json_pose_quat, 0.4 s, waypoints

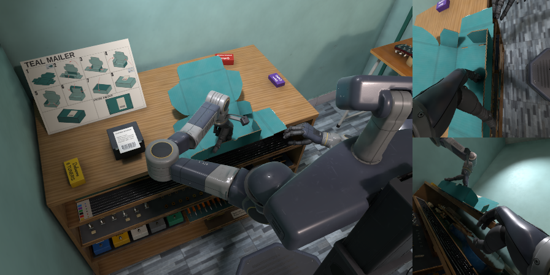R 453 -183 784, 52 64 -56, 35 44 83, 29, tips 15 25 124, 23 68 125, 6 69 126, -10 40 66, -21 39 60. L 475 133 869, -23 31 -92, -55 74 39, 96, tips 15 16 120, 24 -106 124, 7 -103 126, -10 -40 66, -22 -39 60. Base. Camera -250 533 1839, 60 -28 -75, -41 -91 1
{"right": {"position": [0.453, -0.183, 0.784], "rotation": [0.157, 0.296, 0.833, 0.441], "gripper": 0.029, "thumb": [0.015, 0.025, 0.124], "index": [0.023, 0.068, 0.125], "middle": [0.006, 0.069, 0.126], "ring": [-0.010, 0.040, 0.066], "little": [-0.021, 0.039, 0.060]}, "left": {"position": [0.475, 0.133, 0.869], "rotation": [0.061, 0.309, -0.930, -0.188], "gripper": 0.096, "thumb": [0.015, 0.016, 0.120], "index": [0.024, -0.106, 0.124], "middle": [0.007, -0.103, 0.126], "ring": [-0.010, -0.040, 0.066], "little": [-0.022, -0.039, 0.060]}, "base": [0.000, 0.000, 0.000]}

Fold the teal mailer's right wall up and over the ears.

{"right": {"position": [0.472, -0.174, 0.838], "rotation": [0.120, 0.247, 0.869, 0.412], "index": [0.023, 0.069, 0.125], "middle": [0.006, 0.069, 0.125], "little": [-0.021, 0.040, 0.060]}, "left": {"position": [0.477, 0.136, 0.863], "rotation": [0.066, 0.310, -0.927, -0.199], "thumb": [0.014, 0.016, 0.120], "middle": [0.003, -0.121, 0.122], "little": [-0.021, -0.039, 0.060]}}
